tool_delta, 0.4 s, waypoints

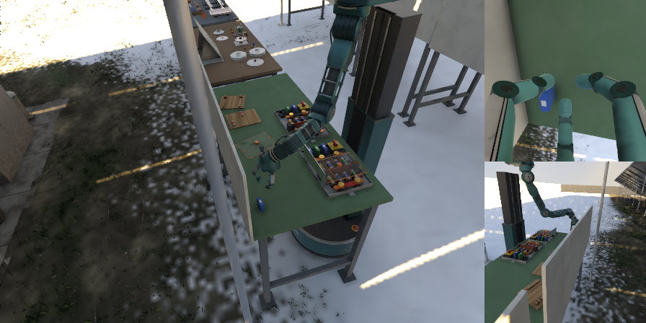R 19 949 854, -18 98 -3, 96 17 -21, 33, tips 0 -25 153, 21 12 152, -22 13 153. Base. Camera 1890, -6 69 72, 100 9 0

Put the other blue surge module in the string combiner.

R425495522498486442501i499500500m500499500 B500500500
